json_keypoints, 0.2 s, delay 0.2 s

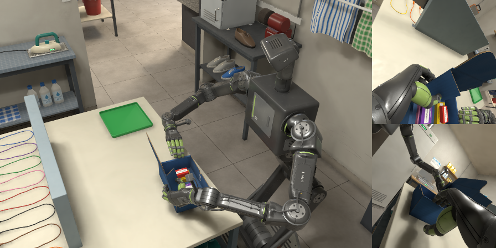R 422 -158 57, 9 69 -72, 9 71 69, 66, tips 15 6 124, 21 87 125, 4 88 125, -12 88 122, -28 90 109. L 542 88 149, -11 -96 -27, -90 -2 44, 34, tips 15 -25 124, 21 -72 125, 4 -76 125, -13 -73 122, -28 -75 109. Base. Camera 835 1027 1180, -28 -75 -60, -94 35 0
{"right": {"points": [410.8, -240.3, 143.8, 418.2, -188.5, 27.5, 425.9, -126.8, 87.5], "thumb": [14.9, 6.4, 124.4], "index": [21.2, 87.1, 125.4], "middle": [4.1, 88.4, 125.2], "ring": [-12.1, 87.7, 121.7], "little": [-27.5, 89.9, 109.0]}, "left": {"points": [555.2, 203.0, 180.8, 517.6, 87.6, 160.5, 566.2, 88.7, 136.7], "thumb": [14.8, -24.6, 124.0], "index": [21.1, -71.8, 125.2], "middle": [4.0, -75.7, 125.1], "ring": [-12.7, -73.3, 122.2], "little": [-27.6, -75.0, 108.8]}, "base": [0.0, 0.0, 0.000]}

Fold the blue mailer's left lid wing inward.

{"right": {"points": [410.9, -237.5, 133.6, 417.2, -185.0, 20.1, 424.6, -132.0, 67.6], "thumb": [15.0, 6.5, 124.5], "index": [20.8, 76.6, 125.5], "middle": [4.0, 71.0, 123.4], "ring": [-12.0, 87.9, 121.7], "little": [-27.4, 89.4, 108.5]}, "left": {"points": [552.3, 193.9, 180.0, 532.7, 77.5, 153.6, 559.3, 79.8, 140.4], "thumb": [16.8, -46.0, 117.7], "index": [20.4, -60.6, 122.6], "middle": [4.1, -68.7, 123.5], "ring": [-12.7, -71.3, 121.2], "little": [-27.6, -74.0, 108.8]}}
